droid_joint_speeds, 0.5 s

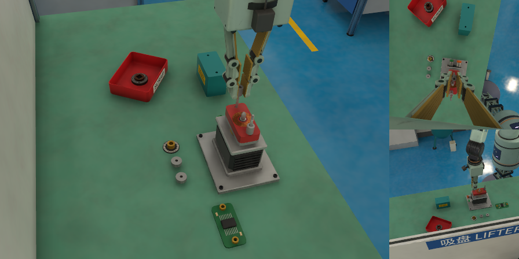R joints -36 34 113 0 33 -130, 593 402 198, 0 0 -100, -25 -97 0, 15. Torso joints 166. Base. Camera 102 818 732, 58 -36 -73, -50 -87 3

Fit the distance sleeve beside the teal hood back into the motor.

[0.00, 0.00, 0.00, 0.00, -0.01, 0.00, 0.95, 0.000, 0.000, 0.000, 0.000]
